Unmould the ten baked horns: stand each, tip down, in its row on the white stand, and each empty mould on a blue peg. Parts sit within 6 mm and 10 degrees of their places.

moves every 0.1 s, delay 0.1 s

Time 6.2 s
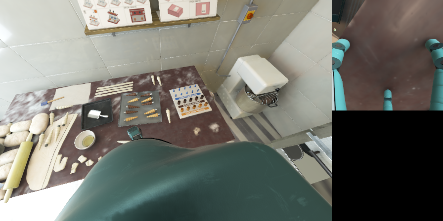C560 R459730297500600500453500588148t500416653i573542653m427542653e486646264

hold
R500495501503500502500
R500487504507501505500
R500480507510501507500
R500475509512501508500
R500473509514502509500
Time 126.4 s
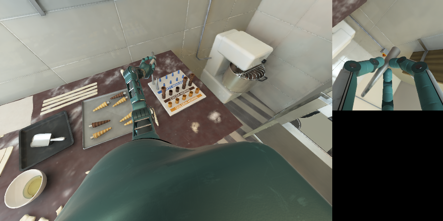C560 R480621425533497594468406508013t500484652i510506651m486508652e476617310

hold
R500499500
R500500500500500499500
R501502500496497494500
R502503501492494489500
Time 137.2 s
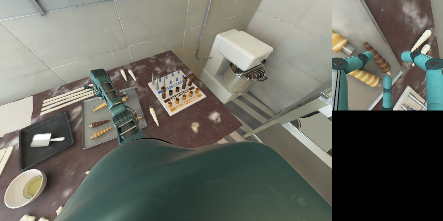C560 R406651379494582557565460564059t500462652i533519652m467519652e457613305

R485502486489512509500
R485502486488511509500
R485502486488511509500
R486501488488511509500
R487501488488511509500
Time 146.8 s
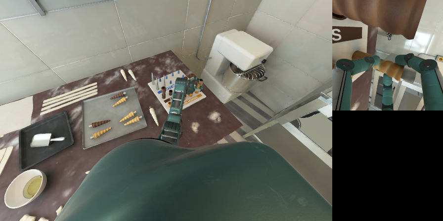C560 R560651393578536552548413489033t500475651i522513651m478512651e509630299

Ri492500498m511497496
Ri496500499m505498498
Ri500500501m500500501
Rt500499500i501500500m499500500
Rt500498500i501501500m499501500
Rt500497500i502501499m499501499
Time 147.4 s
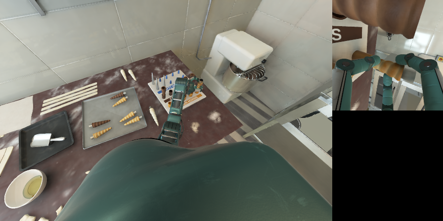C560 R560651393577536552548413489036t500475651i523513652m476514652e509630299

Rt500496500i503501499m498501499
Rt500493501i507504500m494504500
Rt500493501i506504501m494504501
Rt500494501
Ri503501501
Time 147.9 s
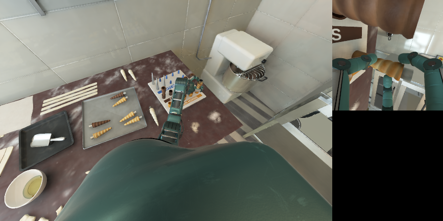C560 R560651393577536552548413489049t500467652i529517651m471517651e509630299

R495495498m499501501
R487488494
R483480490502500501500t500504500i496498500m504498500
R485473488505501503500
R492470492509501505500t500504500m504498500
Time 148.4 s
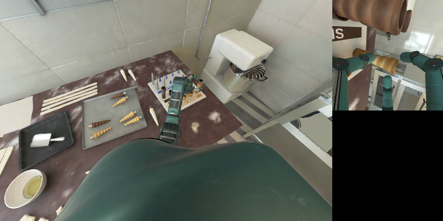C560 R555644390577536553549414487051t500467652i529517652m471517652e507632297

R500469499514502507500t500500501i499500500m501499500
R506473504516502509500t500503500i495497499m505497499
R509479507517502509500t500501500i499499500m501499500
R508487504516502510500t500503499i498499499m502499499
R505496497514502512500t500506498i495497498m506497498
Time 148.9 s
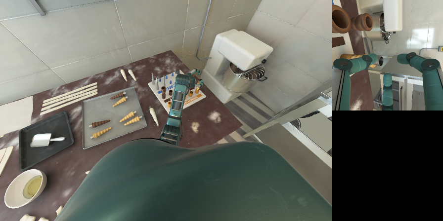C560 R555631391574533559559427467042t500470652i525514652m475514652e509632296

R503506494513501513500t500501500i499500500m501499500
R504514494511502514500t500502499i496498499m504498499
R507516499508502512500t500497502i503502502m497502502
R511513507504501507500t500498501
R511509509501500503500
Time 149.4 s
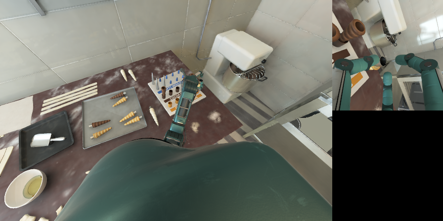C560 R558634390568537563572451450036t500473651i522513651m478513651e512636290

R506503506
hold
hold
hold
hold
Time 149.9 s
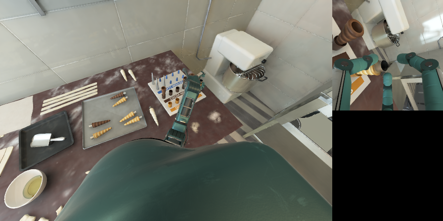C560 R561637392567538564573454450041t500471652i525515652m475514653e513634291

R502502502t500503500i498499500m503498500
R503503504t500508500i493496500m508496500
R502502504501500500500t500512500i490494500m510494500
Rt500503499i495497498m505497498
Rt500505497i492495496m509495495
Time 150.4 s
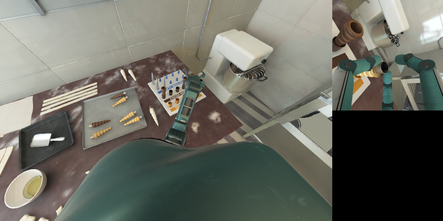C560 R562637393567538564573454450028t500478653i520511653m481511653e514634291

R500500499t500507496i491495495m511493494
Rt500508497
Rt500508497
hold
hold
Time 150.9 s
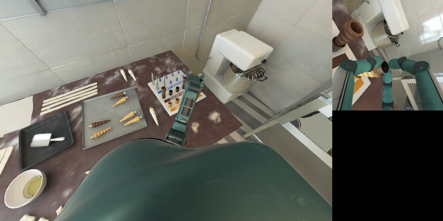C560 R562638393567537564573454450017t500479651i509505647m483510652e514634291

R500489500
R500477501
R500463501
R499453500
R497450500
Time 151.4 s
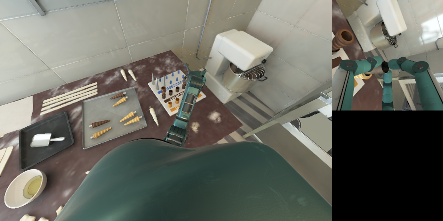C560 R562626393567537564573454450017t500479651i509505647m483510652e515632294

R492455501499500501500
R478472503499501504500
R463492505498502506500
R453507505498502507500
R449514505498502506500
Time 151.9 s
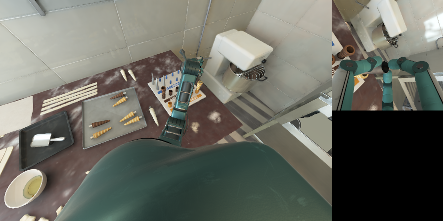C560 R550612395566543562575458449017t500479651i509505647m483510652e514625304

R449518504498502506500
R449518503499501506500
R449518501499501505500
R449518501498501505500
R449517501498501505500
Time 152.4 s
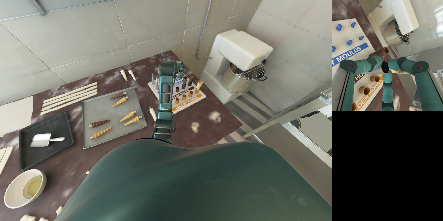C560 R523621396563551559578464448017t500479651i509505647m483510652e500628303

R450514500499501504500
R452501496498501503500
R455487492497502503500
R456481486496502503500
R456486480495502503500
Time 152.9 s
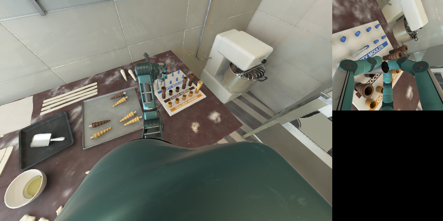C560 R497622394561558555579467447017t500479651i509505647m483510652e487627303

R455495477495502503500
R453503477496502502500m509494495
R453509477496502502500m509494495
R453512476496501502500m509493495
R454513476496501502500m508494496
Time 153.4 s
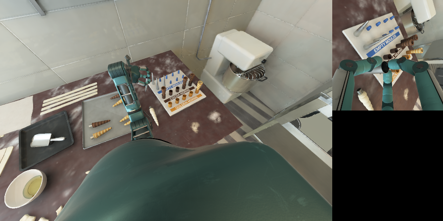C560 R472622381559565548578467447017t500479651i509505647m483510652e473624302

R455515475496501502500m508494496
R455516474496501503500m508493496
R456517473497501503500m508493496
R457517473497501502500m508493496
R458519473497501502500m509493495
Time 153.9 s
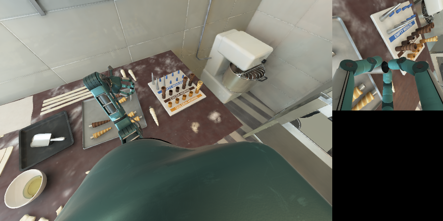C560 R448631367557570542579467448017t500479651i509505647m483510652e462625294

R459520472497501503500m509493495
R462521472497501503500m509493495
R470522477496501503500m508493496
R481523485496501504500m508493496
R498521497496500505500m508493496
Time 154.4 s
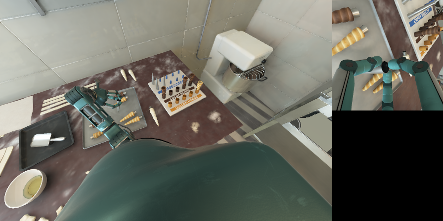C560 R429642354555575537579467449017t500479651i509505647m483510652e454626286

R512518507495500507500m508493495
R520518513495500508500m508493495
R521522514494500509500m508493495
R519525513494500509500m508493496
R517527511494500509500m508493496
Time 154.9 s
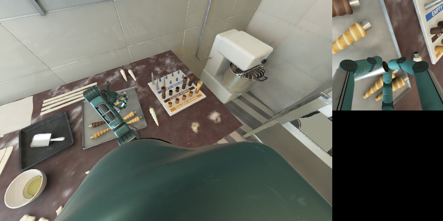C560 R435654358544585529583473451017t500479651i509505647m483510652e461630287

R513527508495500508500m508493496
R510525506496500507500m508493496
R506520504496500506500m508493496
R504515502497500505500t500505498m506495497
R501508501t500502499m502498499
